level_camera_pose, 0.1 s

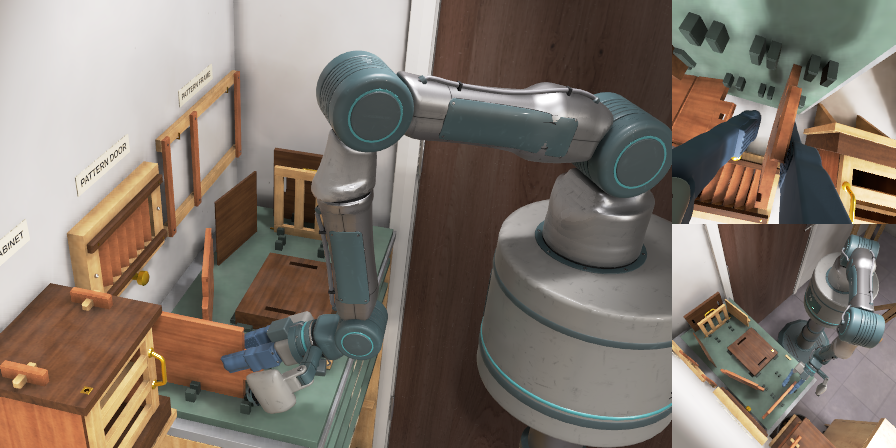R -133 866 966, -84 50 21, -24 0 -97, 30. Base. Camera 967, 2 52 85, 100 -5 0
R467717492416550521476500403030 B500500500

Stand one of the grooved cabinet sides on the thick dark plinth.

R467717492416550521476500403000
